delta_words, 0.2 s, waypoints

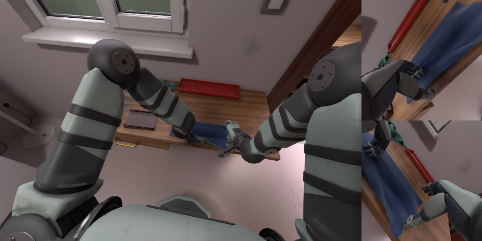R 207 557 307, -1 96 27, -3 -27 96, 81, tips 13 -11 103, 18 89 104, 3 89 106, -11 90 102. L 29 594 319, -2 99 -13, -17 -13 -98, 42, tips 13 -12 105, 18 -66 105, 3 -67 105, -11 -67 102. Base. Head 10 55. Camera 1410, 0 82 57, 100 0 0

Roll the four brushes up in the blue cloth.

R right 0t500500501i500500500m500500500r500500500 L left 1 near 5 close 1t500499500i500499500m500499500r500500500 B500500500
